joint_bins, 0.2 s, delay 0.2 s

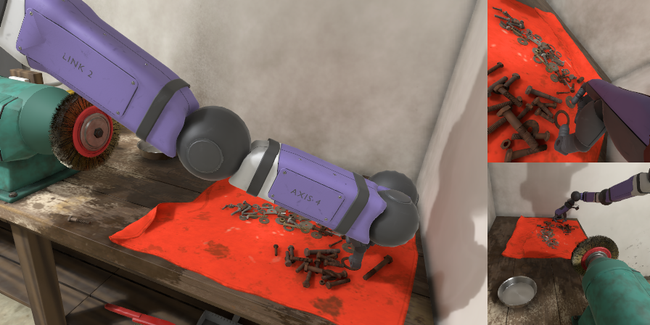R joints -34 52 30 -75 -52 -18, 369 481 27, 5 3 -100, -56 83 0, 24, tips 16 18 106, 16 78 105, 6 36 87, -9 31 78, -19 32 70. Torso joints 343. Base. Camera 568 -101 467, -61 68 -41, 72 69 8

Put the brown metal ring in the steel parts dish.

128 129 124 132 128 120 65 128 128 128 128 128 128 128 128 128 128 128 128 128 128 128 128 128 128 128
